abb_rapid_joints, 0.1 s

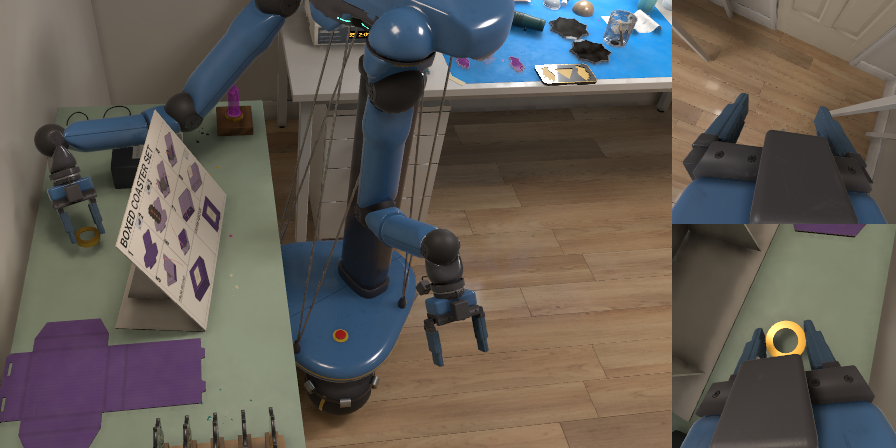R joints 5 40 63 43 -98 -80, 673 -111 50, 7 68 -73, 99 -11 0, 54. L joints 75 -7 133 0 -84 -1, 189 623 61, 17 65 -74, 96 -26 0, 94. Torso joints 570. Base. Camera 960 1088 1288, -46 -53 -72, -80 60 6
T_ROB_R: MoveAbsJ [4.5,39.9,62.9,43.3,-98.4,-80.1], vmax, fine, tool0;
T_ROB_R: g_MoveTo 53.7;
T_ROB_L: MoveAbsJ [75.3,-6.8,132.8,0.3,-84.0,-0.5], vmax, fine, tool0;
T_ROB_L: g_MoveTo 94.0;
Set_torso [570.2];
Set_base [0.0,0.0,0.0];

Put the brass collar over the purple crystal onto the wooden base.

T_ROB_R: MoveAbsJ [6.0,40.5,61.9,43.3,-99.1,-81.4], vmax, fine, tool0;
T_ROB_R: g_MoveTo 43.7;
Set_base [-0.1,0.1,0.0];
